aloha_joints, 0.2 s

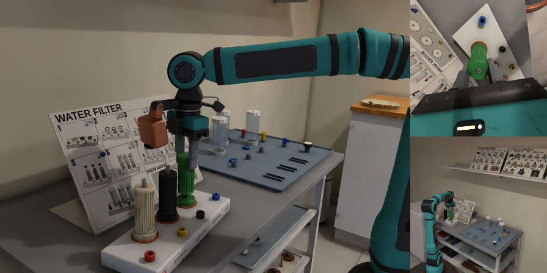R joints -27 -8 107 0 81 -47, 514 234 152, 0 0 -100, -97 26 0, 40. Camera 10 891 461, 54 -79 -28, -82 -57 4
[-0.479, -0.144, 1.866, -0.003, 1.418, -0.829, 0.37]

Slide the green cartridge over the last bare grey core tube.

[-0.480, -0.144, 1.896, -0.003, 1.387, -0.828, 0.33]
